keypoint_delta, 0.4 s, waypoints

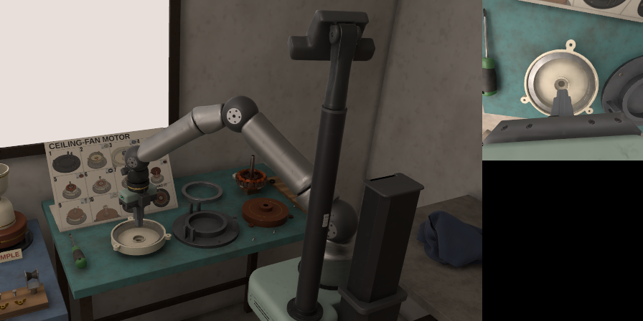R -270 863 1396, 0 100 0, 73 0 68, 0. Camera 1748, 3 41 91, 100 -6 0

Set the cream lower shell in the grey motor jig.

R499525498496500497503500503
